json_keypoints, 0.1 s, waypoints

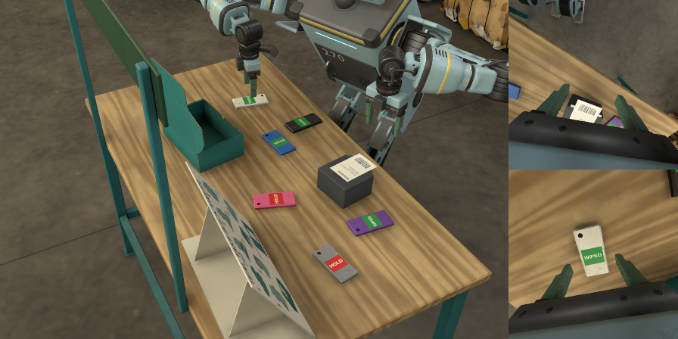R 388 -200 67, 1 -1 -100, 52 85 0, 78. L 381 337 156, 0 0 -100, 0 100 0, 84. Base. Camera 1624 1058 1172, -54 -54 -64, -70 72 -3
{"right": {"points": [386.2, -199.2, 186.8, 362.0, -241.8, 66.7, 413.2, -158.1, 66.8]}, "left": {"points": [381.1, 336.4, 275.9, 381.2, 389.0, 156.1, 380.9, 284.7, 155.7]}, "base": [0.0, 0.0, 0.000]}

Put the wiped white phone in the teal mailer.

{"right": {"points": [386.6, -201.2, 135.5, 362.2, -243.6, 15.5, 413.9, -160.2, 15.6]}, "left": {"points": [381.9, 335.9, 275.7, 381.7, 388.2, 155.8, 381.5, 284.0, 155.6]}, "base": [-0.3, -0.1, 0.000]}
